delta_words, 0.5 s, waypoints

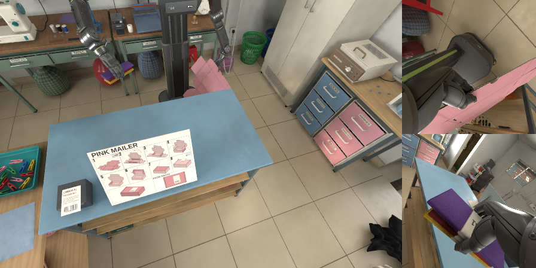R -405 716 829, 11 99 -8, 80 -13 -58, 51, tips 13 4 105, 18 68 106, 4 68 105, -10 68 102, -23 70 92. L 220 1136 1409, -5 46 -89, 59 -70 -40, 0, tips 13 -31 104, 18 -41 105, 4 -41 105, -10 -41 102, -23 -40 91. Base. Camera 1777, 5 84 54, 100 -6 0

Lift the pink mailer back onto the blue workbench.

R up 1 close 15t500518499i500490499m500497500r500497500 L right 0 tipaway 0t505463477i496520489m501513491r501504498l500500500 B501519500
